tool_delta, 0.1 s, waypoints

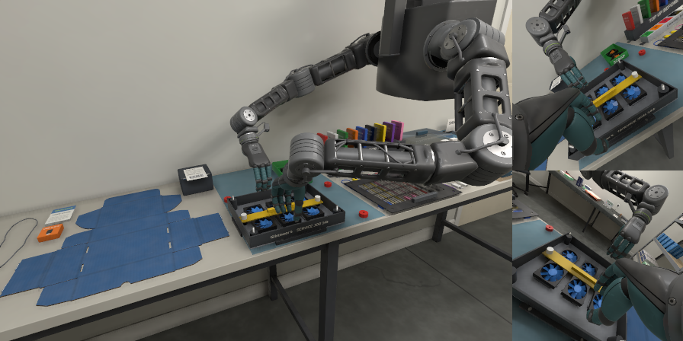R -5 402 849, 0 100 0, 35 0 -94, 37, tips 15 21 125, 21 73 126, 4 73 125, -12 74 122. L 69 400 657, 0 100 -1, 35 -1 -94, 38, tips 15 -21 124, 21 -73 126, 4 -74 125, -12 -74 122. Base. Camera 1292, -2 38 92, 100 6 0

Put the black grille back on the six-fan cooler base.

R502501501500499500501t500500500i500501500m500501500r500500500 L502501500500501499499t500501500i500500500m500501500r500500500 B471492500
